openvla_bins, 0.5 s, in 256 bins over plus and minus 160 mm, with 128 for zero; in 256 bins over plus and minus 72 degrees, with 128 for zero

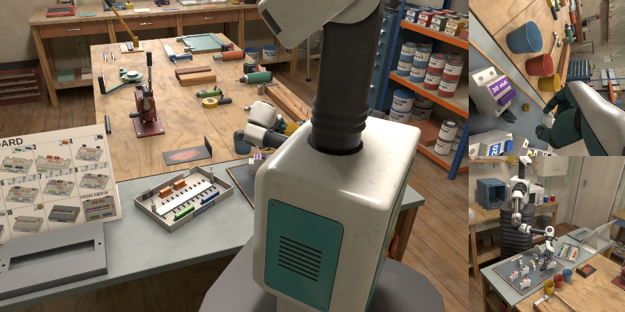R 164 -46 1365, 56 65 52, -17 -53 83, 12, tips 15 28 124, 15 66 126, 6 43 74, -10 40 66, -22 39 59. Base. Camera 812, -1 -85 -53

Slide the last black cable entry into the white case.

129 150 142 128 129 129 30 128 128 128 128 128 128 128 128 128 128 128 128 128 128 128 128 128 128
